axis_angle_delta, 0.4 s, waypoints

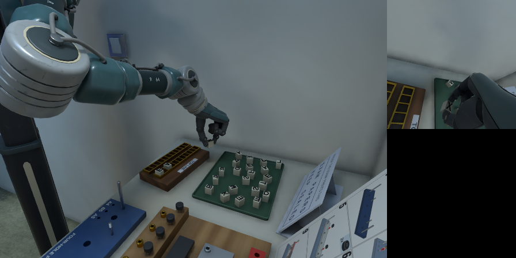R 369 -329 98, 0 0 -100, 100 -1 0, 6, tips 15 32 124, 16 62 125, 6 44 65, -10 41 57, -21 40 52. Base. Camera -40 -849 439, 51 76 -41, 82 -57 -2

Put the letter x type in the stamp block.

position: -9.9 1.9 0.3; rotation: 0.00 0.01 -1.00 45.2; gripper: 0.0; thumb: 0.1 1.1 -0.3; index: 0.2 -1.1 -0.3; middle: 0.0 0.0 -0.1; ring: 0.0 0.0 -0.1; little: 0.0 0.0 -0.1
base: 0.0 0.0 0.0
